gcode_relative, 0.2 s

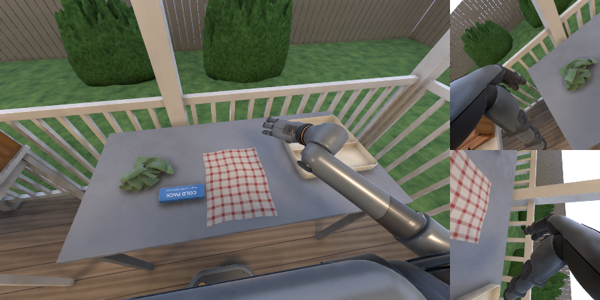R 551 -286 1023, 62 -31 -72, 54 83 10, 96, tips 17 -13 122, 29 106 123, 6 107 125, -18 107 121. L 343 500 1219, 0 0 -100, -100 0 0, 96, tips 17 13 122, 29 -106 123, 6 -107 125, -18 -107 121. Base. Head -8 50. Camera 126 -11 1477, 64 -9 -77, -14 -99 0

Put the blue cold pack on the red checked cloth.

T1 G91 G1 X-32.9 Y-19.0 Z-30.6 A7.5 B10.9 C-5.2 S96.0
